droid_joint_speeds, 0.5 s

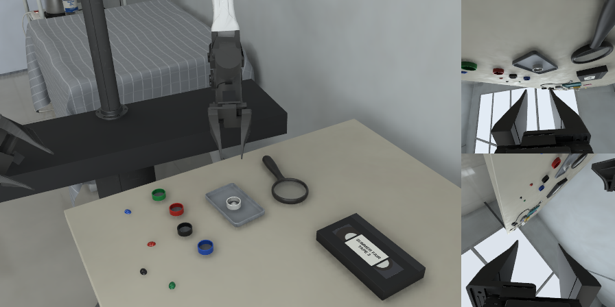R joints -8 -30 168 -33 43 32, 333 -199 165, 76 63 -18, -37 64 67, 75. L joints 18 -27 160 -7 88 -1, 336 204 92, 76 -28 -59, 35 94 0, 42. Camera 1247 -135 727, -79 29 -55, 37 93 -4

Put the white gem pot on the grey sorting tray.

done
